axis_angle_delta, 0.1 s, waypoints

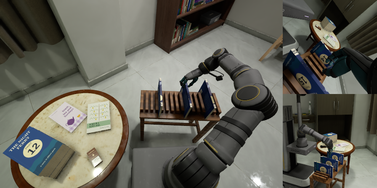R 488 -120 657, -1 10 -99, -8 99 10, 19, tips 13 23 105, 20 55 105, 5 55 105. Base. Camera 14 154 1231, 60 -3 -80, -5 -100 0

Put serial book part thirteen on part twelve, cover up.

position: 0.0 0.0 0.1; rotation: -0.91 0.37 0.18 0.3; gripper: 1.9; thumb: 0.0 0.1 -0.1; index: 0.0 0.0 0.0; middle: 0.0 0.0 -0.1
base: 0.9 -3.8 -5.0
